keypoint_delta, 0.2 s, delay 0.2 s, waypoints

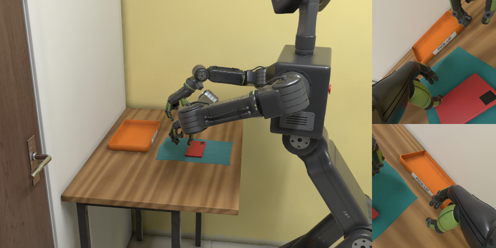R -37 743 1874, 0 100 -1, -99 0 -14, 28, tips 15 25 124, 24 68 126, 6 68 125, -10 40 66, -21 39 60. L -8 773 1682, 0 100 0, 96 0 -27, 34, tips 15 -22 125, 24 -72 126, 6 -71 125, -10 -40 66, -22 -39 59. Base. Camera 821, 0 38 92, 100 0 0

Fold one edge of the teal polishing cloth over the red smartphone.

R483515454496500498505499500t500500500i500500500m500500500r500500499l501499500 L465500484490501501510501501t500497499i500504499m500501500r500500501l500500499 B500500500
